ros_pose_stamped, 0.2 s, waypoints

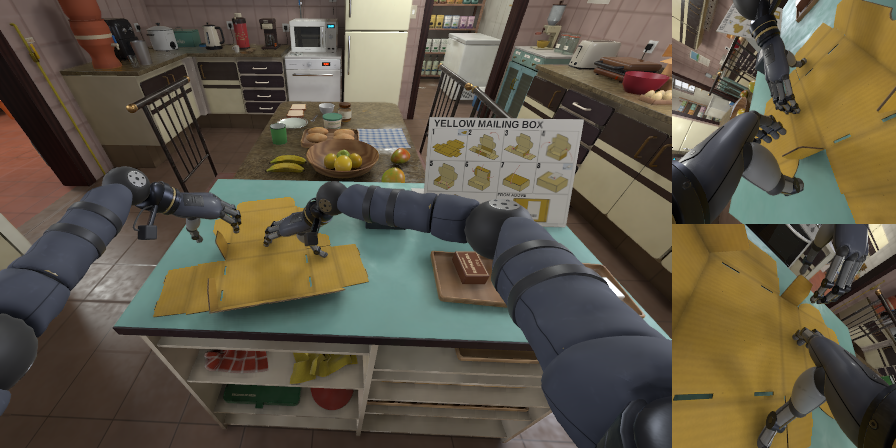R 662 -96 1, 9 -6 -99, 56 83 0, 96, tips 16 -31 109, 21 130 107, 5 129 111, -13 131 104, -30 124 84. L 721 88 69, 26 -4 -97, -7 100 -6, 74, tips 15 -2 124, 21 -90 125, 4 -91 125, -13 -91 122, -28 -92 108. Base. Head -19 40. Camera 132 -27 535, 73 -25 -64, -32 -95 0
right_pose: {position: {x: 0.6617, y: -0.0956, z: 0.0014}, orientation: {x: 0.291, y: 0.955, z: -0.016, w: 0.053}}
right_gripper: {position: 0.0960}
right_thumb: {thumb_x: 0.0161, thumb_y: -0.0307, thumb_z: 0.1092}
right_index: {index_x: 0.0214, index_y: 0.1300, index_z: 0.1068}
right_middle: {middle_x: 0.0054, middle_y: 0.1290, middle_z: 0.1110}
right_ring: {ring_x: -0.0127, ring_y: 0.1307, ring_z: 0.1042}
right_little: {little_x: -0.0305, little_y: 0.1243, little_z: 0.0844}
left_pose: {position: {x: 0.7213, y: 0.0878, z: 0.0693}, orientation: {x: -0.038, y: 0.991, z: -0.026, w: 0.129}}
left_gripper: {position: 0.0738}
left_thumb: {thumb_x: 0.0149, thumb_y: -0.0018, thumb_z: 0.1245}
left_index: {index_x: 0.0208, index_y: -0.0904, index_z: 0.1254}
left_middle: {middle_x: 0.0039, middle_y: -0.0910, middle_z: 0.1252}
left_ring: {ring_x: -0.0125, ring_y: -0.0913, ring_z: 0.1218}
left_little: {little_x: -0.0277, little_y: -0.0917, little_z: 0.1082}
base: {forward: 0.0000, left: 0.0000, turn_left: 0.000}
head: {pan: -0.326, tilt: 0.696}

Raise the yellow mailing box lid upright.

right_pose: {position: {x: 0.6377, y: -0.0886, z: 0.0062}, orientation: {x: 0.253, y: 0.966, z: -0.022, w: 0.049}}
right_thumb: {thumb_x: 0.0161, thumb_y: -0.0317, thumb_z: 0.1092}
right_index: {index_x: 0.0215, index_y: 0.1299, index_z: 0.1068}
right_middle: {middle_x: 0.0066, middle_y: 0.1238, middle_z: 0.1131}
right_ring: {ring_x: -0.0126, ring_y: 0.1308, ring_z: 0.1041}
right_little: {little_x: -0.0305, little_y: 0.1247, little_z: 0.0837}
left_pose: {position: {x: 0.7193, y: 0.0875, z: 0.0661}, orientation: {x: -0.033, y: 0.991, z: -0.023, w: 0.130}}
left_gripper: {position: 0.0525}
left_thumb: {thumb_x: 0.0149, thumb_y: -0.0138, thumb_z: 0.1244}
left_index: {index_x: 0.0208, index_y: -0.0784, index_z: 0.1254}
left_middle: {middle_x: 0.0039, middle_y: -0.0790, middle_z: 0.1252}
left_ring: {ring_x: -0.0125, ring_y: -0.0793, ring_z: 0.1218}
left_little: {little_x: -0.0277, little_y: -0.0774, little_z: 0.1095}
base: {forward: -0.0001, left: 0.0000, turn_left: 0.000}
